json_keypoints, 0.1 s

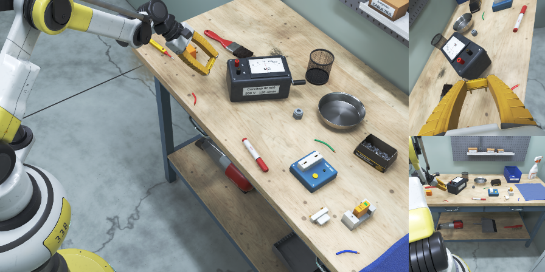R 464 608 110, 68 7 -73, -27 -91 -33, 50. Camera 656 -546 1166, -11 62 -77, 98 18 0
{"arm": {"points": [382.6, 600.2, 197.7, 473.0, 639.7, 121.0, 454.5, 576.6, 98.3]}}

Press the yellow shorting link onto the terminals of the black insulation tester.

{"arm": {"points": [378.1, 591.6, 194.9, 480.2, 635.7, 140.8, 477.0, 579.2, 121.7]}}
